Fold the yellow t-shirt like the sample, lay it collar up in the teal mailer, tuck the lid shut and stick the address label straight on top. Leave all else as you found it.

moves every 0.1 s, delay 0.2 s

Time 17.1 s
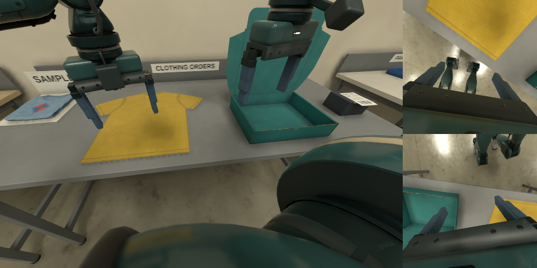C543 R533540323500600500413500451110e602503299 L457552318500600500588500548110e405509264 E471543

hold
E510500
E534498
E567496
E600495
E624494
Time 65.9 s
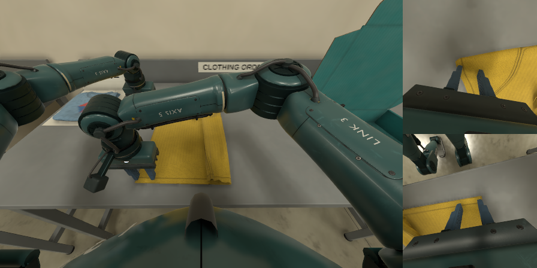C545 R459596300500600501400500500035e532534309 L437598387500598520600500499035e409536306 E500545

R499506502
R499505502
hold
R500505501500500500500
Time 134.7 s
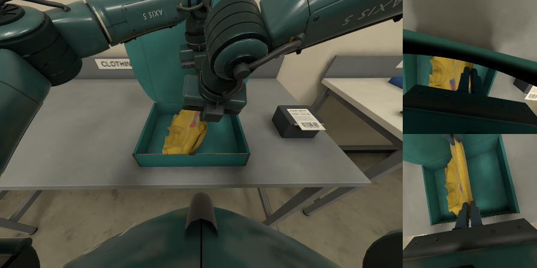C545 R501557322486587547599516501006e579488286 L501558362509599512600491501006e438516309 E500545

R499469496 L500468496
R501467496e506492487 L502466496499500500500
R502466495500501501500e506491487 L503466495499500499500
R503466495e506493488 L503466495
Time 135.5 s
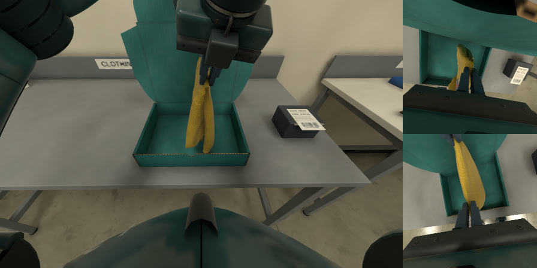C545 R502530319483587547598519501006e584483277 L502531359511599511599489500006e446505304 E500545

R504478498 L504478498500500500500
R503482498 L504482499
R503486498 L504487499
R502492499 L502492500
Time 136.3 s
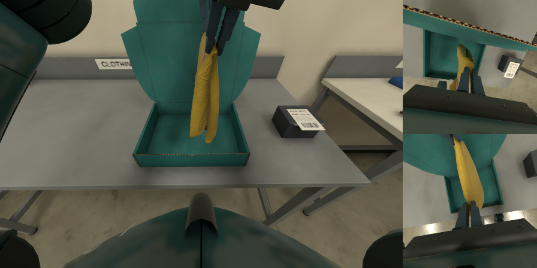C545 R504519317483587546598519501006e585481274 L504520357511599511599489500006e457500299 E500545

hold
hold
hold
hold
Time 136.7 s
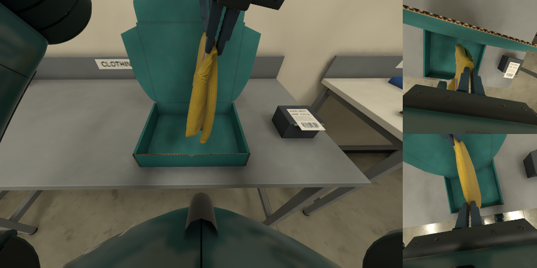C545 R504519318483587546598519501006e585481274 L504520358511599511599489500006e457500299 E500545

hold
hold
hold
hold
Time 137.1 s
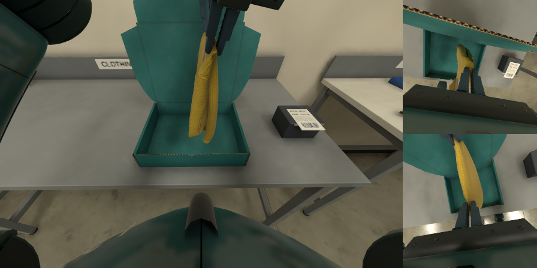C545 R504519318483587546598519501006e585481274 L504520358511599511599489500006e457500299 E500545

hold
hold
hold
hold
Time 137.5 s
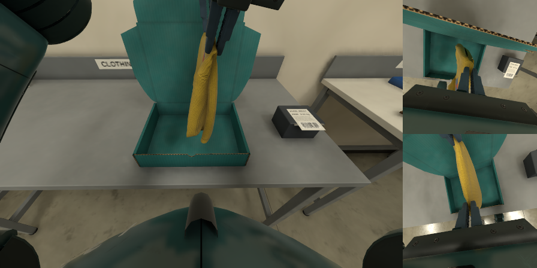C545 R504519318483587546598519501006e585481274 L504520358511599511599489500006e457500299 E500545

hold
hold
hold
hold
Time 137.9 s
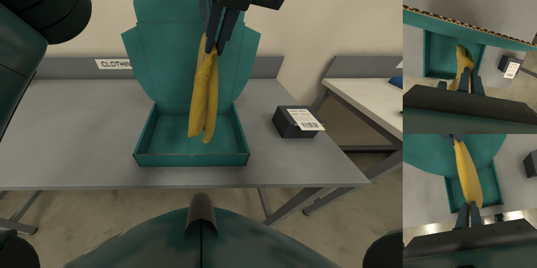C545 R504519318483587546598519501006e585481274 L504520358511599511599489500006e457500299 E500545

hold
hold
hold
hold
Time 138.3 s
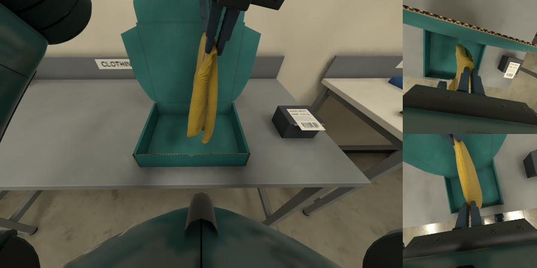C545 R504519318483587546598519501006e585481274 L504520358511599511599489500006e457500299 E500545

B500501500
B500504500
B500507500
B500511500
B500514500
B500517500
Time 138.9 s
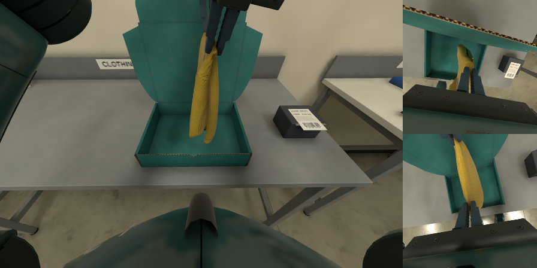C545 R504519318483587546598519501006e585481274 L504520358510599511599489500006e456500299 E500545

B500520500
L500500500 B500523501
B500526501
B500528500
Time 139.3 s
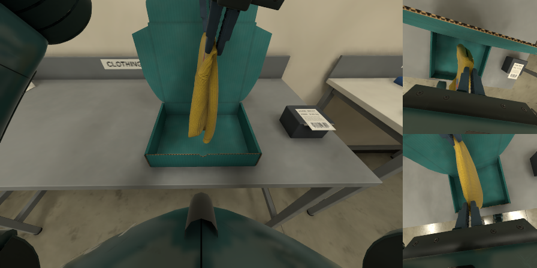C545 R504519318483587546598519501006e585481274 L504520357510599511599489500006e456500299 E500545

B500530500
B500532500
B500534501
B500536500
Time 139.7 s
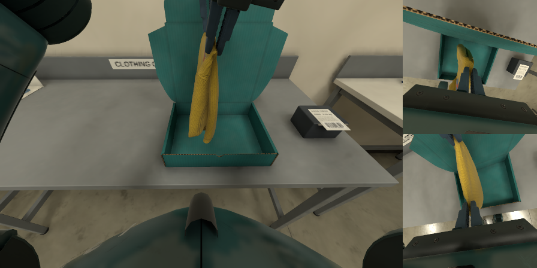C545 R504519318483587546598519501006e585481274 L504520357510599511599489500006e456500299 E500545

B501538500
B501539500
B500540501
B500541501
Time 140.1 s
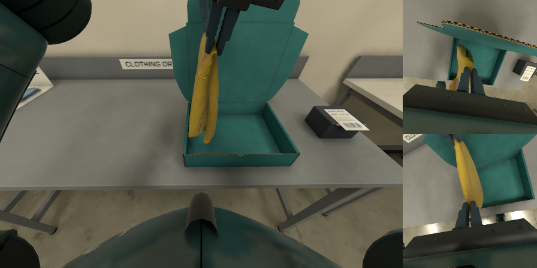C545 R504519318483587546598519501006e585481274 L504520357511599511599489500006e457500299 E500545

B500541501
B500541500
R500500500 B500541500
B500540500
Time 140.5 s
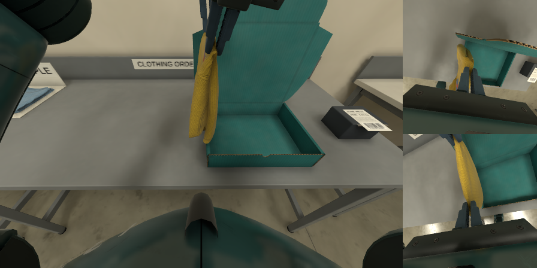C545 R504519318483587546598519501006e585481274 L504520357511599511599489500006e457500299 E500545

B500540501
B500539501
B500538501
B500536500
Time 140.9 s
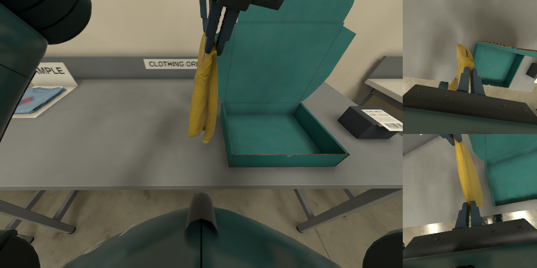C545 R504519318483587546598519501006e585481274 L504520357511599511599489500006e456500299 E500545

B500534500
B500532500
B501530500
B501528500
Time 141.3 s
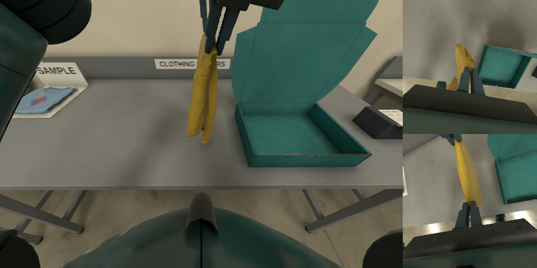C545 R504519318483587546598519501006e585481274 L504520357511599511599489500006e457500299 E500545

B500525501
B500522501
B500519500
B500517500
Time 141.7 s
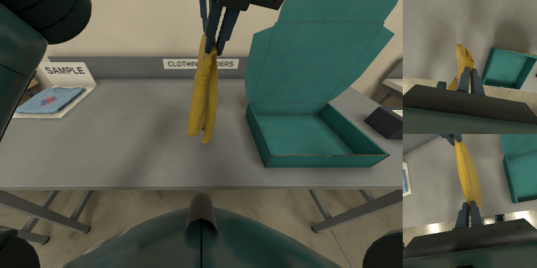C545 R504519318483587547598519501006e585481274 L504520357511599511599489500006e457500299 E500545

B500514500
B500510500
B500507500
hold
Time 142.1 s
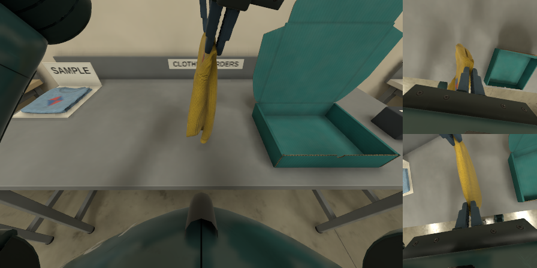C545 R504519318483587547598519501006e585481274 L504520357511599511599489500006e457500299 E500545

hold
hold
hold
hold
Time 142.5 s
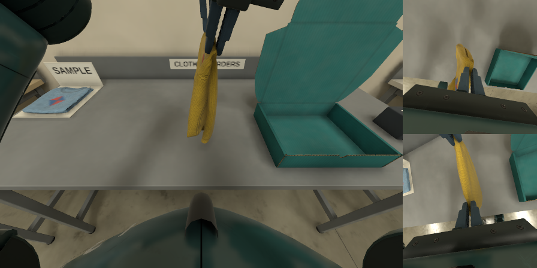C545 R504519318483587546598519501006e585481274 L504520357511599511599489500006e456500299 E500545

hold
hold
hold
R500500500
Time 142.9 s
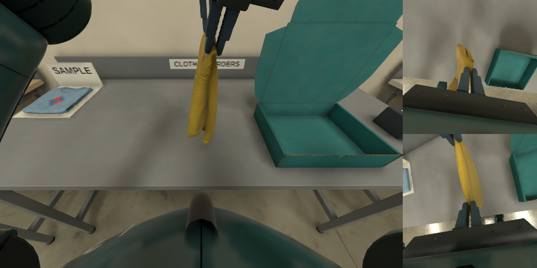C545 R504519318483587546598519501006e585481274 L504520357511599511599489500006e456500299 E500545

L500500500
hold
hold
hold
hold
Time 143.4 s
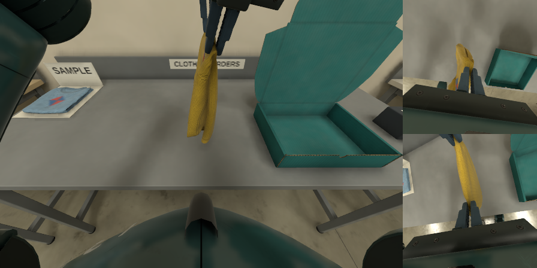C545 R504519318483587546598519501006e585481274 L504520357511599511599489500006e456500299 E500545

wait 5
Re501505507
R499500499e501513517
Re501519524
R499499500e499521527
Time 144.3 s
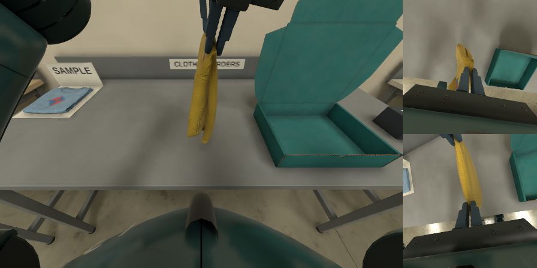C545 R504519317483587546598519501006e585484278 L504520357511599511599489500006e456500299 E500545

Re498522526
Re496523525
R499500499500500500500e494524525
R503502500e498520518 L504502500
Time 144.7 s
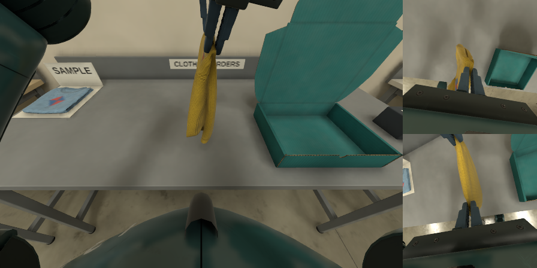C545 R504519318483587546598519501006e584493289 L504520357511599511599489500006e457500299 E500545

R508506500500501500500e506513508 L509506501500501500500
R513509501 L514510502
R514511501 L514512502
R513513501 L513513502499500500500
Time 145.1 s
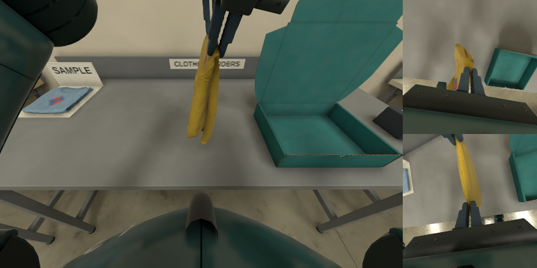C545 R507521318483587547598519500006e585499293 L507522358511599510599489500006e459501299 E500545

R512514501499500500500 L512514502
R511515502 L511516502
R508517502499500500500 L508517503
R504520502499500500500 L503519503499500500500
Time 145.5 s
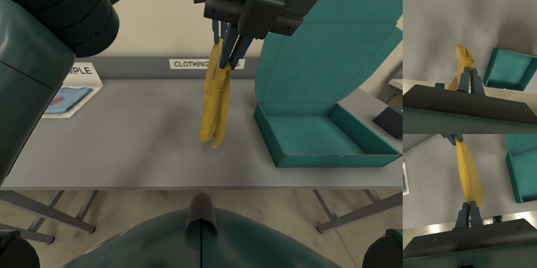C545 R512527319483587546598519500006e591503293 L512528358510599509599490500006e463505300 E500545

R500522503499500500500 L500522503
R497523503498500499500 L497523504499500500500
R494523503 L494524504499500500500
R490522501498500499500 L489521503
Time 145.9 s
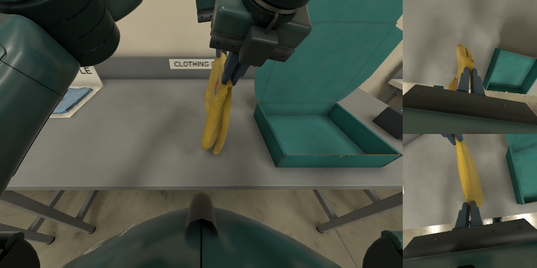C545 R513536320484588545598518500006e593508295 L513537360510599508599490500006e459508303 E500545

R485518500499500498500 L484518501499501500500
R478514499499500498500 L478514500
R473513500499500498500 L473513500499500500500
R471513500499500498500 L471513501
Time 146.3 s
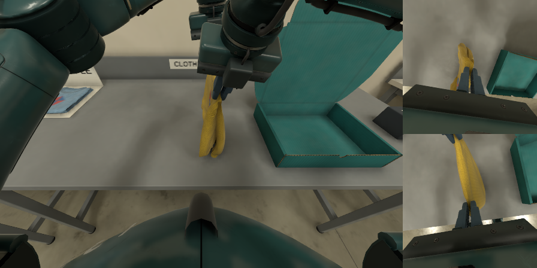C545 R507544320486589543599516499006e587509299 L507545360510599506599490499006e449512307 E500545

R472514499500500498500 L471514501499500500500
R473516499500500497500 L473515500499500499500
R474517499500500496500 L474516500
R475518499500500496500 L475518501499500498500
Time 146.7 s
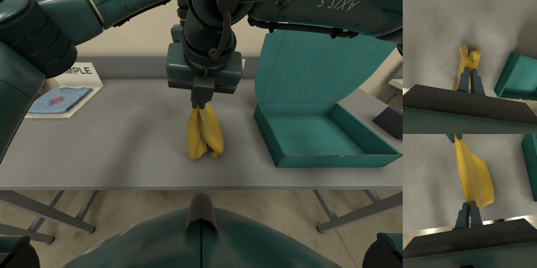C545 R495550320489590542599512499006e574509303 L495551360511599505599489500006e435515308 E500545

R476518499500500496500 L476519501499500498500
R477519500500500496500 L477518501499501498500
R477520499500500496500 L477519500499501498500
R478520499500500496500 L478520501499500497500
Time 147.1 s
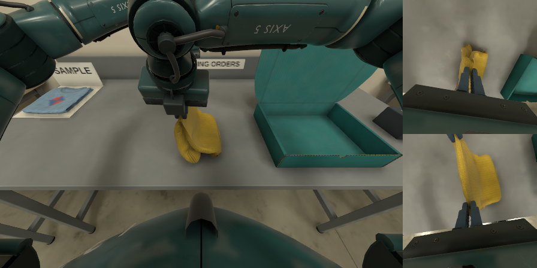C545 R485558320495591542600506499006e561510306 L485559360513599504599487500006e424520308 E500545

R479521499500500497500 L479521501498500497500
R480521499500500497500 L480520501498500497500
R481521500500500497500 L481521500499501497500
R482520499500500497500 L482521500499501497500
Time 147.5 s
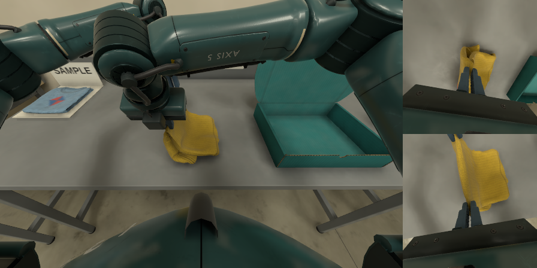C545 R476567320500591542600501499006e549513307 L476568360517598501598483500006e414525306 E500545

R483520499500500497500 L483520501499500497500e484510495
R485520499500500497500 L485520501500500497500e484509494
R486520499500500497500 L485519501
R487520499500500497500 L486520501500500498500
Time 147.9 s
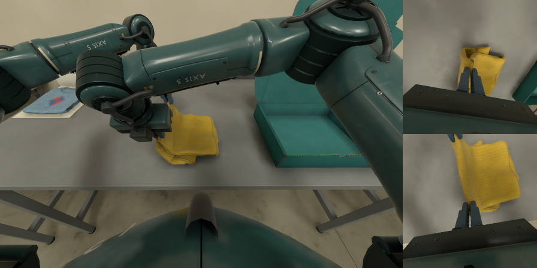C545 R469575320504590542600496499006e539516307 L469577360522598500598478500006e407530304 E500545

R487519500500500497500e482515499 L488519501500500498500
R489518500500500497500e483513498 L489518501500500497500
R490517499500500497500e484511497 L490517500
R491515499500499497500 L491515500501500498500
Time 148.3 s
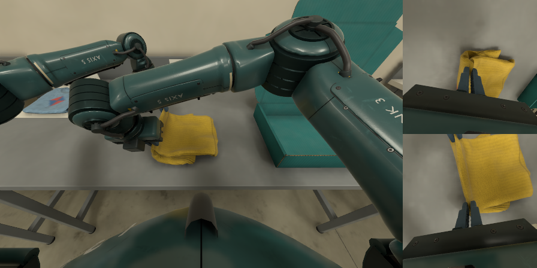C545 R464583321508590542600491499006e531521306 L463585360525597500597475500006e402535302 E500545

R492515499499499497500 L493515501
R493514499499500498500 L493514501500500499500
R494513499500500498500 L494513501500500499500
R496509499 L495509501
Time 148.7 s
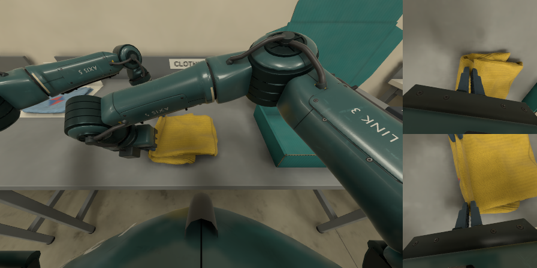C545 R460590320512590542599487500006e526525305 L460591360527596500596473499006e399538301 E500545

R498504499500500499500 L498504500
hold
hold
R500500499499500500507 L500500501500500500507
